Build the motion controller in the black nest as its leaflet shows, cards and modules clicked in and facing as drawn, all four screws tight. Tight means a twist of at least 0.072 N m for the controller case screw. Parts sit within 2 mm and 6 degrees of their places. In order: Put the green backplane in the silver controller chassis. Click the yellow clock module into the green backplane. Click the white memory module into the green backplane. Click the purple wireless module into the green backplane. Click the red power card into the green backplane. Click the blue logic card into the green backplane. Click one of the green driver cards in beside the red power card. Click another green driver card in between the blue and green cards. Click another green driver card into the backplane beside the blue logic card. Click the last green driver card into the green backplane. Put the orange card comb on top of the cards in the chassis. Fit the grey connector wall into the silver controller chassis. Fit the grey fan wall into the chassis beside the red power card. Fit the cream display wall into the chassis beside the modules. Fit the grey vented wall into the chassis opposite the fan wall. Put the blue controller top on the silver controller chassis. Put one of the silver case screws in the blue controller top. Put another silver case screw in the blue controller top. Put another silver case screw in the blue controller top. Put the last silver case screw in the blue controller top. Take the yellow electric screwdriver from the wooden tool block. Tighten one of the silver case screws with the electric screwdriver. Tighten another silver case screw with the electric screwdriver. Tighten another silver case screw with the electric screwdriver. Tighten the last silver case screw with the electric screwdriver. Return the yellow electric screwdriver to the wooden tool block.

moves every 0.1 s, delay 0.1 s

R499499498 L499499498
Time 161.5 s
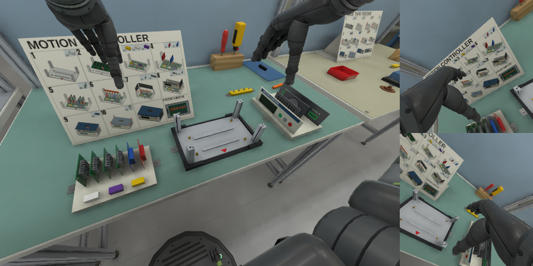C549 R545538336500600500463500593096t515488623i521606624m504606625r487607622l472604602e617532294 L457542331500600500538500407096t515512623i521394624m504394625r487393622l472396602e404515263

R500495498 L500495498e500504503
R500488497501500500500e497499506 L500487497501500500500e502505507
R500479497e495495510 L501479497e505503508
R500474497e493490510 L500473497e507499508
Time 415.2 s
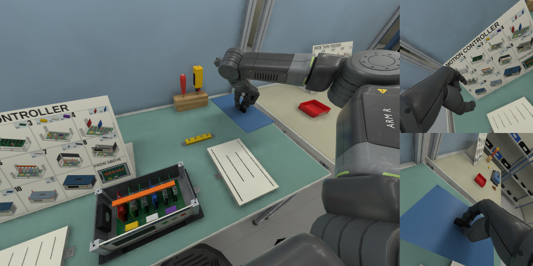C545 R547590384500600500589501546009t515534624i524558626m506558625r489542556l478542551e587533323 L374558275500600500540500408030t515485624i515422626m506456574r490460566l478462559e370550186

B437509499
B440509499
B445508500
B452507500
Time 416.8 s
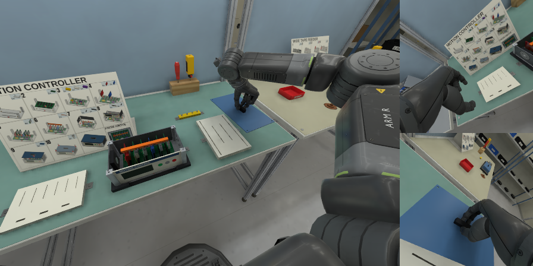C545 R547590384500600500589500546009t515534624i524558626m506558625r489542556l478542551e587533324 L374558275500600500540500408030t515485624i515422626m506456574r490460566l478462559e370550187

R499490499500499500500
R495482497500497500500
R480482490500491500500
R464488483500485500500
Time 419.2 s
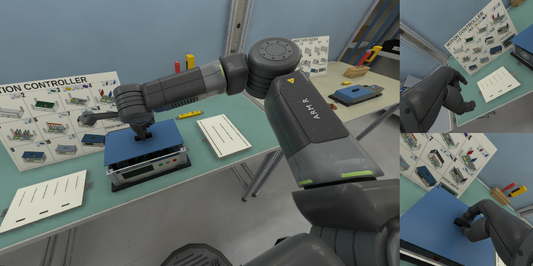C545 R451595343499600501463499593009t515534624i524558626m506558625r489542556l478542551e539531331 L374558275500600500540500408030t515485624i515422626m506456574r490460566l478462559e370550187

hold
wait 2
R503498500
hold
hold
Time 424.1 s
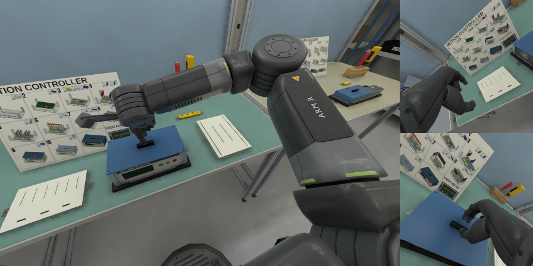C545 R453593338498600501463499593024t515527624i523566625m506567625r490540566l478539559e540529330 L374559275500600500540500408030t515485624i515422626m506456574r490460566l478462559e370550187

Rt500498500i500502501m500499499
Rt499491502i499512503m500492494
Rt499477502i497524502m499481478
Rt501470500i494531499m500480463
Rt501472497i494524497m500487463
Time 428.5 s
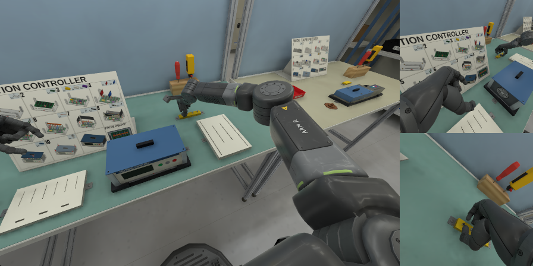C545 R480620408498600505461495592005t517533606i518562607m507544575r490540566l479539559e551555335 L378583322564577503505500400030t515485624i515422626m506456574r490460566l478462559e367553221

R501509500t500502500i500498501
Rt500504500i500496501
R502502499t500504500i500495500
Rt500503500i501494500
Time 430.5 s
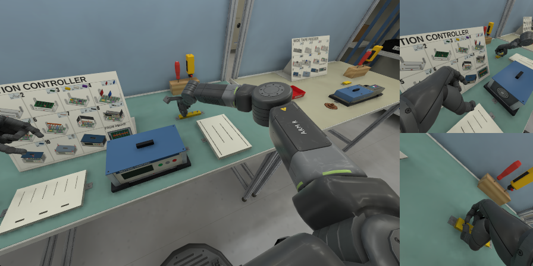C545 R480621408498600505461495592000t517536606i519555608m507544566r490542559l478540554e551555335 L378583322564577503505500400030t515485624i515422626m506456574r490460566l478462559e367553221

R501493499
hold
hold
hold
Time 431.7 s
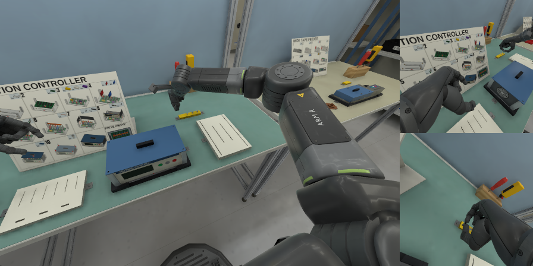C545 R471601390499600505461495592000t517536606i519555608m507544566r490542559l478540554e554541334 L378583322564577503505500400030t515485624i515422626m506456574r490460566l478462559e367553221

R475489447499500499500e487483497
R475488447499500499500e484484496
R476490446498500499500e480489497
R475488447498500499500e477486495
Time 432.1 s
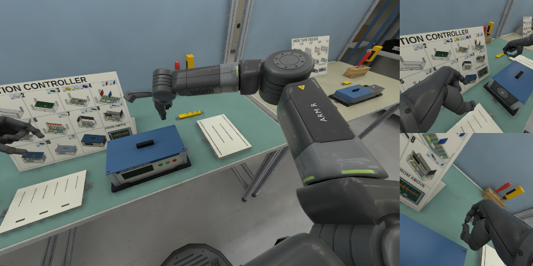C545 R460596368500600504461497592000t517536606i519555608m507544566r490542559l478540554e548535333 L378583322564577503505500400030t515485624i515422626m506456574r490460566l478462559e367553222

R475489446
R475489446499500499500
R475487447499500499500
R476489447
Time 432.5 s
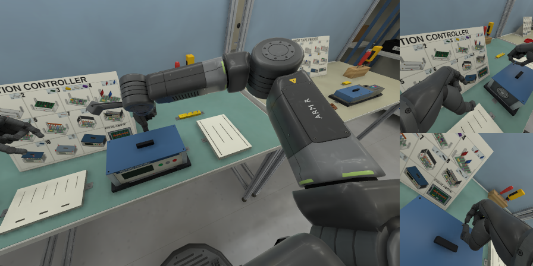C545 R449592346501600502461498592000t517536606i519555608m507544566r490542559l478540554e537530330 L378583322564577503505500400030t515485624i515422626m506456574r490460566l478462559e367553222

R476489446499500499500e464487486
R475489447499500499500e462486483
R475493447
R477499449499500499500
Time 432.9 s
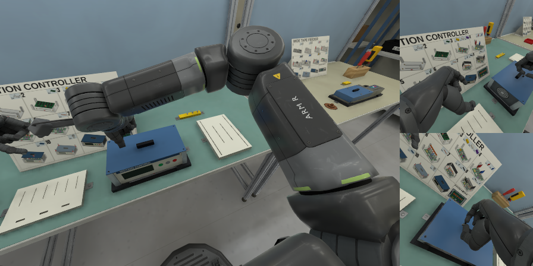C545 R439588324503600501462500592000t517536606i519555608m507544566r490542559l478540554e522525324 L378583322564577503505500400030t515485624i515422626m506456574r490460566l478462559e367553222

R483514460e468517491
R488526473499500499500e474535499
R495529487e486538504
R499522496e492531504
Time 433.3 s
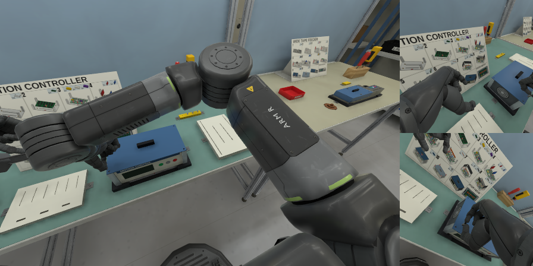C545 R433597311504600500462501592000t517536606i519555608m507544566r490542559l478540554e512535322 L379583322564577503505500400030t515485624i515422626m506456574r490460566l478462559e368553222

R501512499e498517503
Re499507501
hold
hold
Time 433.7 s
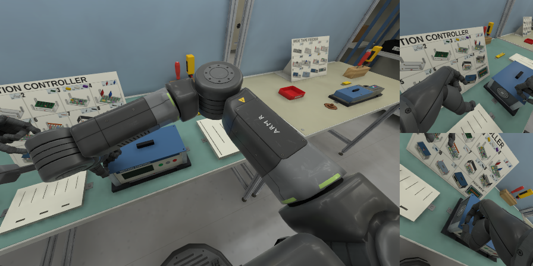C545 R433600311504600500462501592000t517536606i519555608m507544566r490542559l478540554e512540323 L379583322564577503505500400030t515485624i515422626m506456574r490460566l478462559e367553222

L501498500
R502500500500500501500
R502501499e501508502
R502502499e500511502
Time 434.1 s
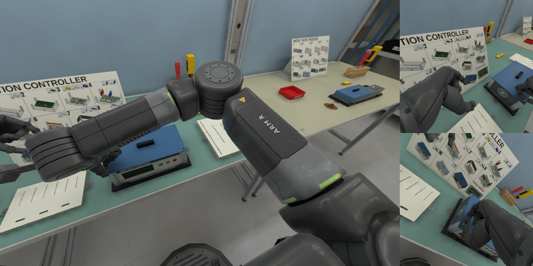C545 R433601311503600500462501592000t517536606i519555608m507544566r490542559l478540554e512541323 L378583322564577503505500400030t515485624i515422626m506456574r490460566l478462559e368553222

R501502499e498513501
hold
hold
hold
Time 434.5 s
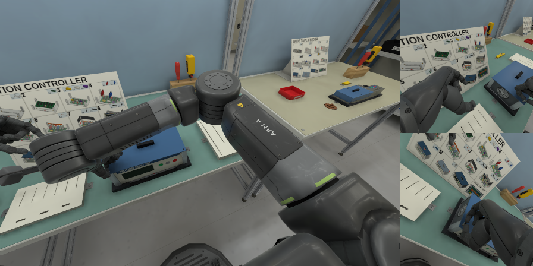C545 R433602311503600500462501592000t517536606i519555608m507544566r490542559l478540554e512544324 L378583322564577503505500400030t515485624i515422626m506456574r490460566l478462559e367553222

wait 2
Re499505500
R501499500499500500500
R502500500e501511502
R502500500t502503499i500497498e499512501
R502501499
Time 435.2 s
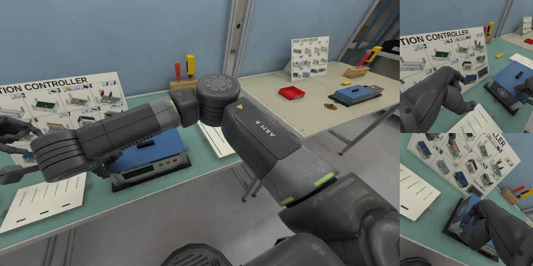C545 R433602311503600499462502592000t517536606i519555608m507544566r490542559l478540554e512548325 L378583322564577503505500400030t515485624i515422626m506456574r490460566l478462559e367553222

R501500499
R501501499
R501501500
hold
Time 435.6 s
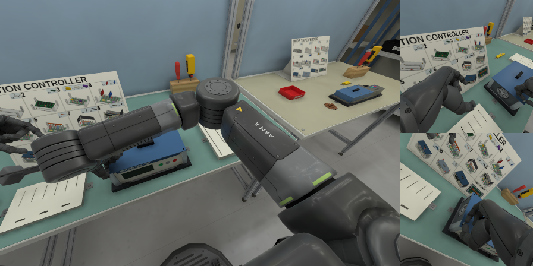C545 R433602311503600499462502592000t519536606i519554608m507544566r490542559l478540554e512549325 L378583322564577503505500400030t515485624i515422626m506456574r490460566l478462559e367553222

hold
hold
Rt500501499i500498499
Rt500500499i500499500
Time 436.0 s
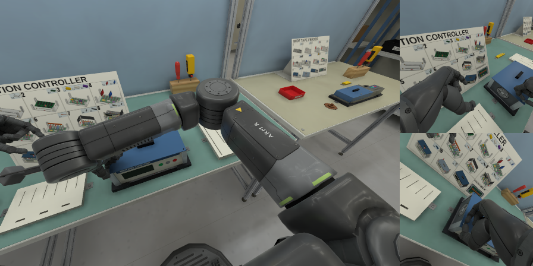C545 R433602311503600499462502592000t519536606i519554608m507544566r490542559l478540554e512549325 L378583322564577503505500400030t515485624i515422626m506456574r490460566l478462559e367553222

Rt500499500i500501500
Rt500498500i500502500
Rt500497500i499504500
Rt499497500i499506500m500500502r500500502l500500502
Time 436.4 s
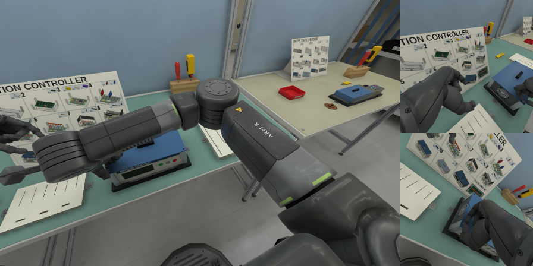C545 R433602311503600499462502592001t519534606i519556608m507544566r490542559l478540554e512549325 L378583322564577503505500400030t515485624i515422626m506456574r490460566l478462559e367553222

Rt499499500m500498504r500500503l501498503
Rm500498504r500500503
R501494499m500500505l501499503
R502486499m500501504r500500502l500500502
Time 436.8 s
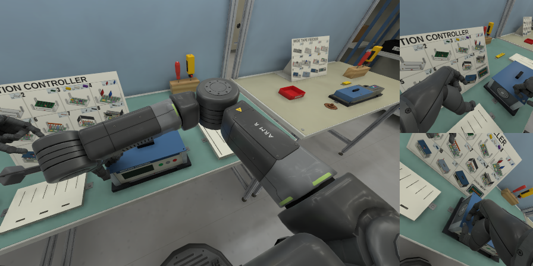C545 R433602311503600499462502592004t518532606i518561608m507542570r490541562l479539557e512549325 L378583322564577503505500400030t515485624i515422626m506456574r490460566l478462559e367553222

R505479505
R510476516r500500502l500500501
R517482529m499501501l500500501
R524491541501499501500r500499501l500500501
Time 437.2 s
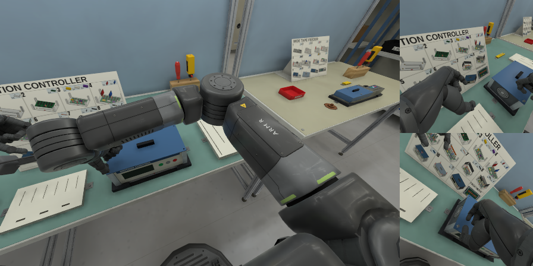C545 R435594316503600500462502592005t518533606i518561608m507543573r490541564l479539559e518545327 L378583322564577503505500400030t515485624i515422626m506456574r490460566l478462559e368553222

R529499550r500499501e541501516
R531504554501500501500e542502514
R532506555
R532508555501500501500
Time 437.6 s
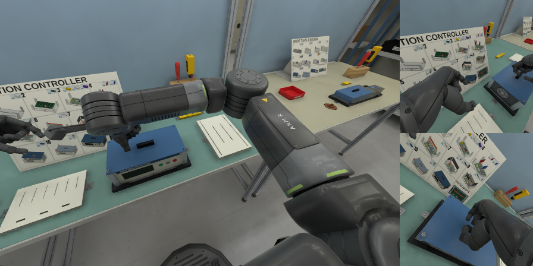C545 R446595336502600501461500592005t518533606i518561608m506544574r490540566l479539559e535546333 L378583322564577503505500400030t515485624i515422626m506456574r490460566l478462559e367553222

R532507555
R532507555501500501500
R532506555501500502500e533505502
R532507555
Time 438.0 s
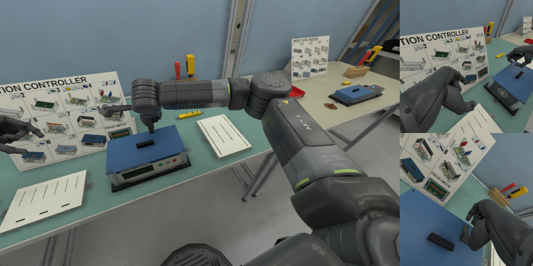C545 R459598359501600501461499592005t518533606i518562608m506544574r490540566l479539559e550550335 L378583322564577503505500400030t515485624i515422626m506456574r490460566l478462559e367553222

R532506556502500501500
R532508555502501501500
R532507556
R532507555501500502500
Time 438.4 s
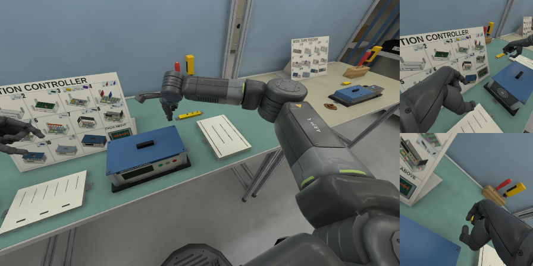C545 R472602383500600503461497592005t518533606i518562608m506544574r490540566l479539559e558554335 L378583322564577503505500400030t515485624i515422626m506456574r490460566l478462559e367553222

R531509554e505506500
R530515552502500501500
R524521542502500501500
R517531529
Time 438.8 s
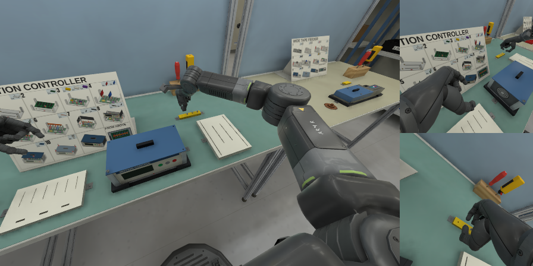C545 R484607405499600504461496592005t518533606i518562608m506544574r490540566l479539559e559558334 L378583322564577503505500400030t515485624i515422626m506456574r490460566l478462559e367553221

R509533515
R503528505
R501517500
R500507498
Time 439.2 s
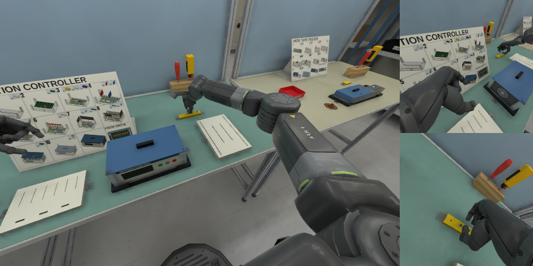C545 R487619411498600504461495592005t518533606i518562608m506544574r490540566l479539559e557564334 L378583322564577503505500400030t515485624i515422626m506456574r490460566l478462559e367553221

hold
R501499499
hold
R501500499
R501504500
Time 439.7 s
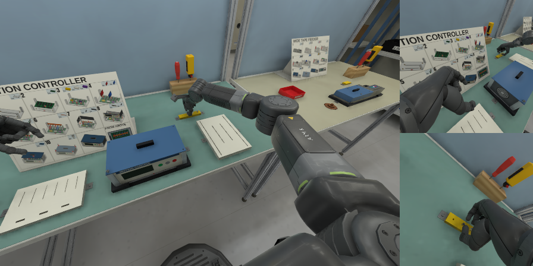C545 R487621411498600505461495592005t518533606i518562608m506544574r490540566l479539559e557564334 L378583322564577503505500400030t515485624i515422626m506456574r490460566l478462559e367553221

R501509500
hold
R501502499
hold
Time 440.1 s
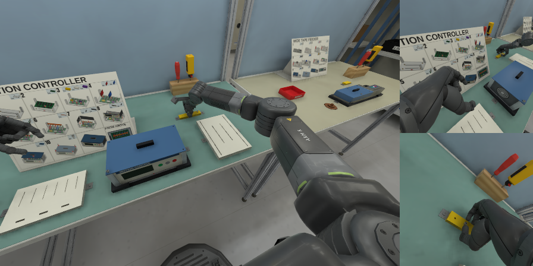C545 R487623411498600505461495592005t518533606i518562608m506544574r490540566l479539559e556566334 L378583322564577503505500400030t515485624i515422626m506456574r490460566l478462559e367553221

Rt500504500i501495500
hold
Ri500495500
Rt499502500i500495500
Rt500498501i500499500
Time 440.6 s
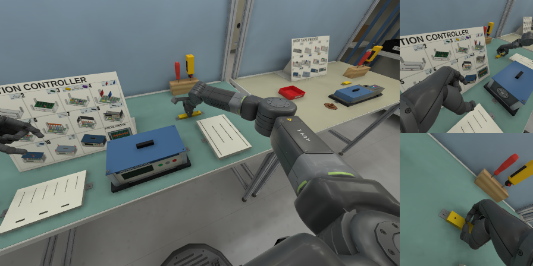C545 R487623411498600505461495592000t518536606i518557608m506544574r490540566l479539559e557566334 L378583322564577503505500400030t515485624i515422626m506456574r490460566l478462559e367553221

Rt500499499i500498498m500500499l500500499
Rt500501499m500500497r500500497l501500498
Rt500503499i501496499l501500497
Rm500500497r500500497
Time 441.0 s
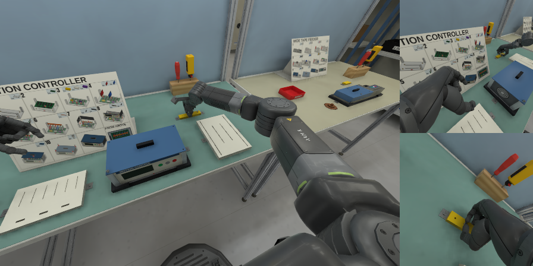C545 R487623411498600505461495592000t518535606i519555607m506544571r490540563l479539557e557566334 L378583322564577503505500400030t515485624i515422626m506456574r490460566l478462559e367553221

Rm500500497r500500497l500500498
Rt500503499i500497498m500500497l500501498
Rm500500497r500501498
Rr499501498l500501499
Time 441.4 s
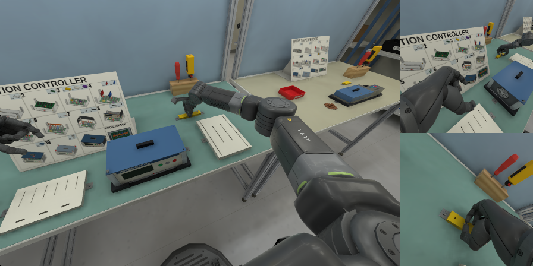C545 R487623411498600505461495592000t517535606i519555608m506544568r491541561l479540555e557566334 L378583322564577503505500400030t515485624i515422626m506456574r490460566l478462559e367553222

hold
R501498500
R501496500
R501493500
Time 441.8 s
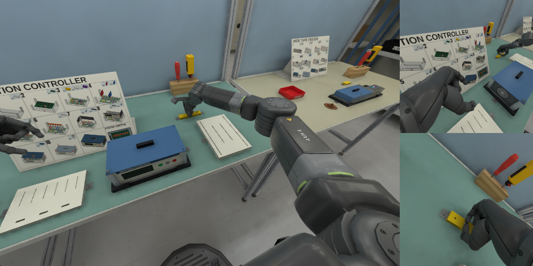C545 R487623411498600505461495592000t517536606i519555608m506544567r490541559l479540554e556565334 L378583322564577503505500400030t515485624i515422626m506456574r490460566l478462559e367553221

R501491499
R501491499
R501492500
R501495500
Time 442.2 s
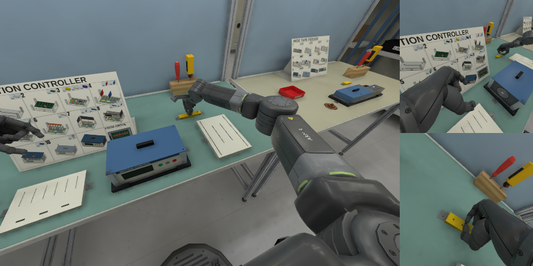C545 R487620411498600505461495592000t517536606i519554607m506544567r490541559l479540554e557564334 L378583322564577503505500400030t515485624i515422626m506456574r490460566l478462559e367553221

hold
hold
R500489497e500492501
R496480494500500501500
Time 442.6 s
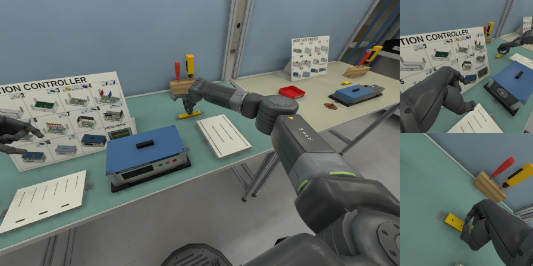C545 R487619411498600505461495592000t517536606i519554607m506544567r490541559l479540554e557563334 L378583322564577503505500400030t515485624i515422626m506456574r490460566l478462559e367553221

R486475483500500502500
R474477470500500503500
R465480462500500503500
R461484458500500504500e491492501
